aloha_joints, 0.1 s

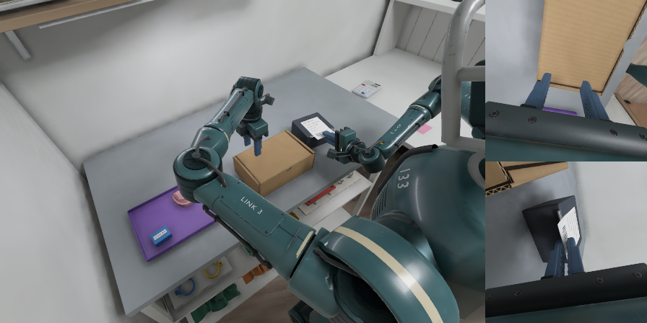R joints 76 46 -120 128 -14 -93 25, 470 -201 83, 94 -16 -30, 30 -4 95, 6. L joints 94 20 -94 75 95 -89 -35, 532 79 145, -1 0 -100, -100 0 1, 48. Torso joints 425. Base. Camera 43 389 717, 59 -32 -74, -55 -83 -7
[1.642, 0.344, -1.641, 1.317, 1.655, -1.549, -0.606, 0.43, 1.323, 0.801, -2.095, 2.233, -0.251, -1.630, 0.440, 0.06, 0.425, 0.000, 0.000, 0.000]

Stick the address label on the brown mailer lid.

[1.641, 0.343, -1.641, 1.313, 1.655, -1.549, -0.608, 0.43, 1.323, 0.801, -2.095, 2.231, -0.251, -1.628, 0.441, 0.00, 0.425, 0.000, 0.000, 0.000]
